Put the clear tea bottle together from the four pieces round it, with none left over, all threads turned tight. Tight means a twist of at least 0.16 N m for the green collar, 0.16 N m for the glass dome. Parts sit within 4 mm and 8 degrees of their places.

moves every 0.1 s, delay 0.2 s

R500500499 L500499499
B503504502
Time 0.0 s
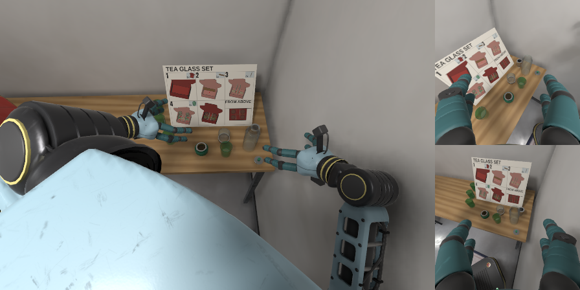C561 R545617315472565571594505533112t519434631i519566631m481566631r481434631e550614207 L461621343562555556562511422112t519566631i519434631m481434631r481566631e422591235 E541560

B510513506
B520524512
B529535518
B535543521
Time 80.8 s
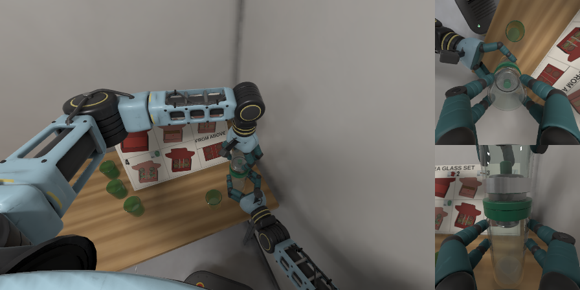C553 R511653332461505592592500539058t518464630i519538631m481538631r481464631e560616218 L511624334501600500440500580039t519527630i519472630m481471630r481528631e430565314 E516552

L497502498500568500500i503537483m503537484r503463484
L497502498500568500500i503537483m503537484r503463484
L497502498500568500500i503537483m503537484r503463484
L497502498500568500500i503537483m503537484r503463484
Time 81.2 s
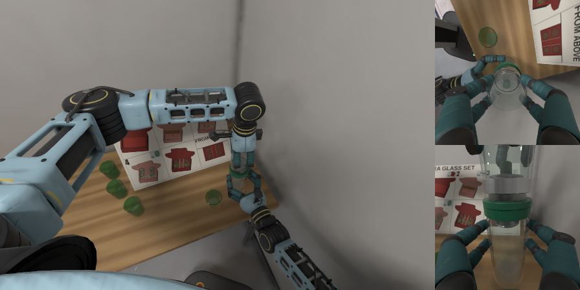C553 R511653332461505592592500540058t518463630i519538631m481538631r481464631e560616218 L511624334500600500514500599039t519527630i519472630m481471630r481528631e430564315 E516552

L497501498500568500500i503537483m503537484r503463484
L497501498500564500500i503537483m503537484r503463484
L497501498500545500500i503537483m503537484r503463484
L497501498500524500500i503537483m503537484r503463484
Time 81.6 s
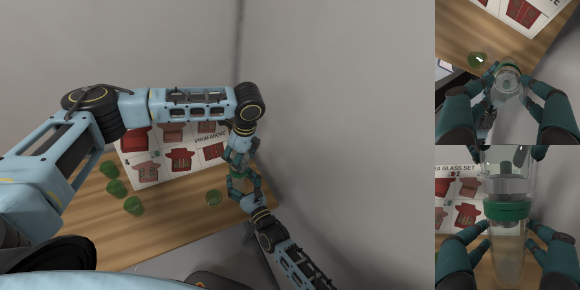C553 R511653332461504592592500540058t518463630i519538631m481538631r481464631e560616218 L511624334500600500580500560039t519527630i519472630m481471630r481528631e431563315 E516552

Li503537483m503537484r503463484
Li503537483m503537484r503463484
Li503537483m503537483r503463484
Li503537483m503537483r503463484
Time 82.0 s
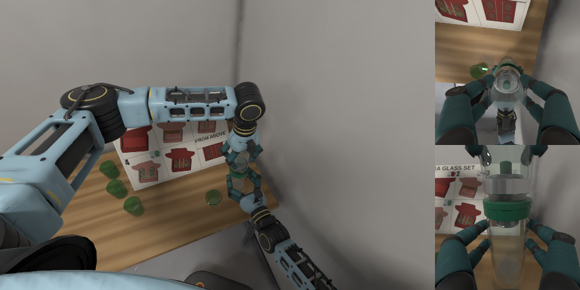C553 R511653332461505592592500540058t518463630i519538631m481538631r481464631e560616218 L511624334500600500591500541039t519527630i519472630m481471630r481528631e431562315 E516552

Lt499488497i502520494m502520494r502480494
L497502498500499500500t500499500i500499500m500500501r500499500
L497502498500494500500t500502500i500498500m500498500r500502500
L497502498500487500500t500503500i500496500m500496500r500503500
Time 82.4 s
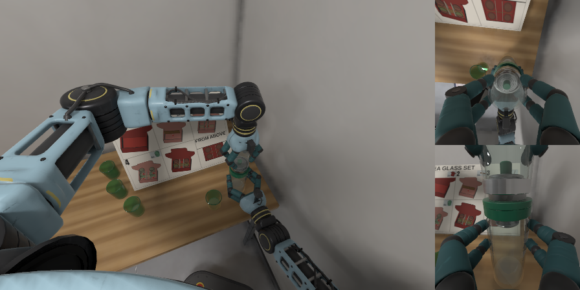C553 R511653332461505592592500540058t518464630i519538631m481538631r481464631e560616218 L511624334500600500591500542041t519528630i519471630m481470631r481529631e431562315 E516552

L497501498500472500500t500507500i500493500m500493500r500507500
L497499499500453500500t499507500i500492500r500507500e522503499
L498498500500438500500t499507500i500495500m500496500
L498499500500430500500t499502500r500502500
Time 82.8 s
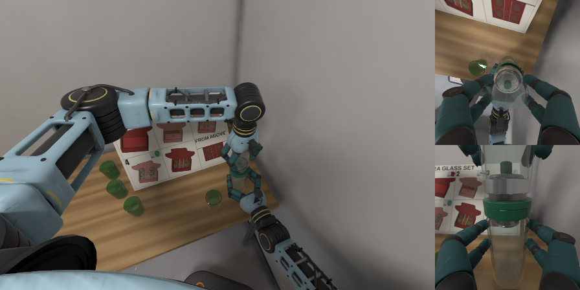C553 R511653332460505592592500540058t518464630i519538631m481538631r481464631e560616218 L511624334500600500576500565054t519535630i519465630m481464631r481535631e430563315 E516552

L498500499500428500500e524505499
L498501498500428500500
L498500498500428500500
L498500498500428499500
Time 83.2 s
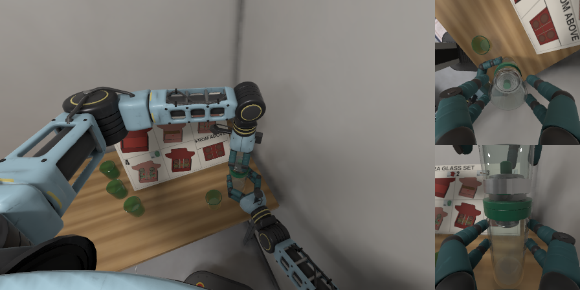C553 R511653332460505592592500540058t518464630i519538631m481538631r481464631e560616218 L511624334500600500503500600059t518538630i519463630m481463631r481537631e431564314 E516552

L498501499500427499500
L497501499500427499500e523507498
L497501499499427500500
L498501499499428500500
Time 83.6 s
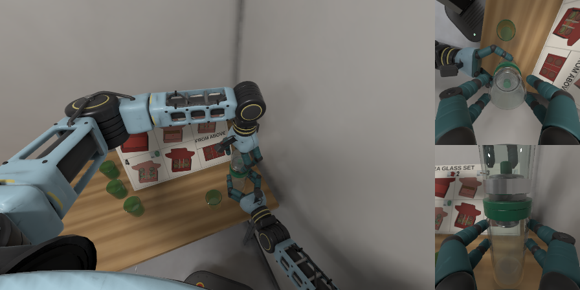C553 R511653332460505592592500540058t518464630i519538631m481538631r481464631e560616218 L511624334500600500427500568058t518538630i519463630m481463631r481537631e431567314 E516552

L498501498500428500500
L498501498500428500500
L497501498500428500500e522507497
L497501498500427499500
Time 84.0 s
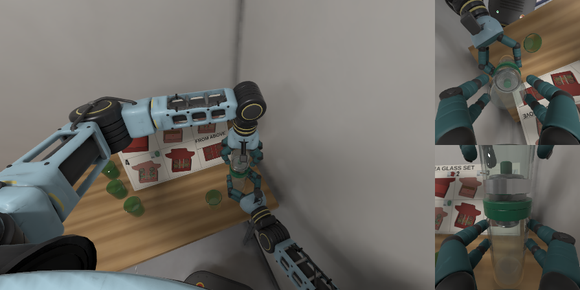C553 R511653332460505592592500540058t518464630i519538631m481538631r481464631e560616218 L511624334500600500401500490058t518538630i519463630m481463631r481537631e431571313 E516552

L498500499501427499500
L498500499500427500500
L498501499500428500500e524507497
L498501498500428500500
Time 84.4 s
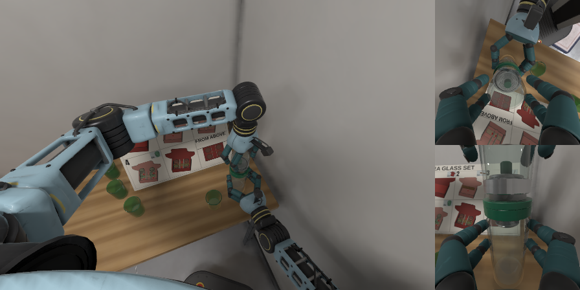C553 R511653332460505592592500540058t518464630i519538631m481538631r481464631e560616218 L511624334500600500443500418058t518537630i519463630m481463631r481537631e432574311 E516552

L497501498500428500500
L498500498500427499500
L497501498500427499500
L498501498501428500500e524507495
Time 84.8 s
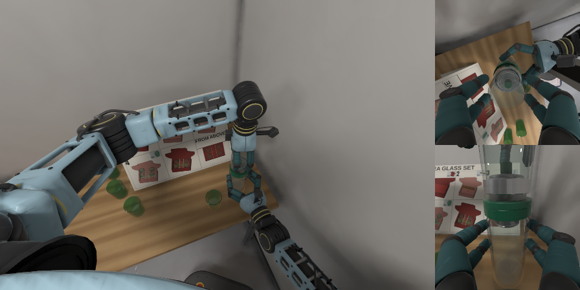C553 R511653332460505592592500540058t518464630i519538631m481538631r481464631e560616218 L511624334500600500524500403058t518537630i519463630m481463631r481537631e432577310 E516552

L498501498500439500500t500495500i500505500m500505500r500495500
L498501498500459500500
L498501498500478500500t500495500i500505500m500505500r500495500
Lt500495500i500505500m500505500r500495500
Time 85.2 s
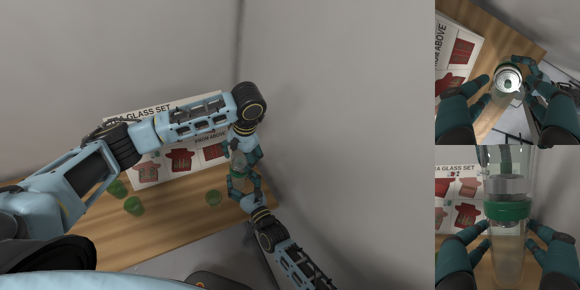C553 R511653332460505592592500540058t518464630i519538631m481538631r481464631e560616218 L511624334500600500583500444052t518534630i519466630m481466631r481534631e433581308 E516552

Lm500505500r500495500
Lt500501500i500500501m500505500r500495500
Lt500500501m500501500r500499500
Lt500490498i500515497m500514497r500486497
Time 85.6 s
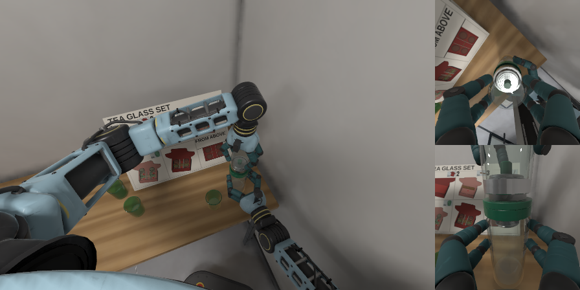C553 R511653333460505592592500540058t518464630i519538631m481538631r481464631e560616218 L511624334500600500587500450048t518532631i519468631m481470631r481530631e434582308 E516552

L498500499500504499500t500480495i500530491m500529491r500471491
L498500499500525499500t500473491i500539483m500539483r500461483
L498500499500548500500i500538484
L497500499500566500500t500476492
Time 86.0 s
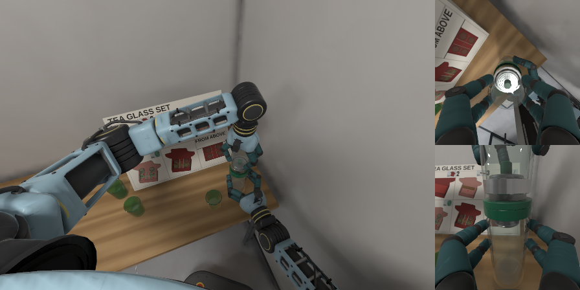C553 R511653333460505592592500540058t518464630i519538631m481538631r481464631e560616218 L511624334500600500583500444042t519529630i519470631m481472631r481528631e433581308 E516552

L498500499500573500500e517482508
L498500499500575499500
L498500498500575499500
L498500498500575499500
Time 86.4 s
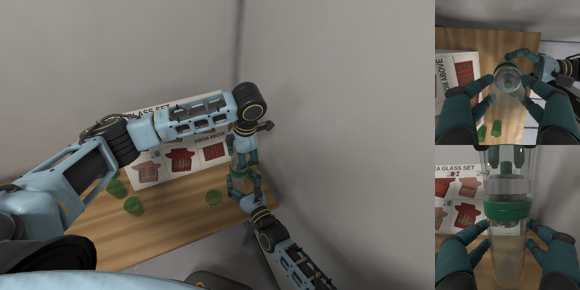C553 R511653332461505592592500539058t518464630i519538631m481538631r481464631e560616218 L511624334500600500517500401042t519529630i519471631m481472631r481527631e432577310 E516552

L498500498500575500500
L498500498500575500500
L498500498500575500500e521486505
L497500498499575500500
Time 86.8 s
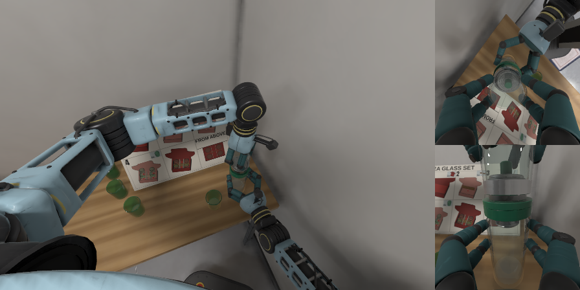C553 R511653332461505592592500539058t518464630i519538631m481538631r481464631e560616218 L511624334500600501434501425042t519529630i519471631m481472631r481527631e432573311 E516552

L497500499499576500500
L497500499499576500500
L497500499500575500500
L497500498500575500500e522490503
